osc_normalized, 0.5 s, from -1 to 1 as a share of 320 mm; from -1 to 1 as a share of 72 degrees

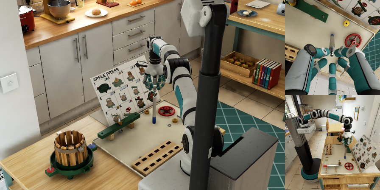R 673 -427 241, 0 0 -100, -48 -88 0, 28, tips 0 -24 146, 19 -6 146, 12 17 146, -12 17 146, -20 -6 146. Base. Camera -493 864 1251, 60 -61 -52, -72 -70 0

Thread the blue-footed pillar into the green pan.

[-0.002, -0.001, -0.012, 0.002, 0.001, -0.001, 0.60, 0.000, 0.000, 0.000, 0.006, -0.001, 0.002, 0.000, 0.000, 0.000, -0.005, 0.003, 0.002, -0.004, -0.002, 0.002, 0.000, 0.000, 0.000]
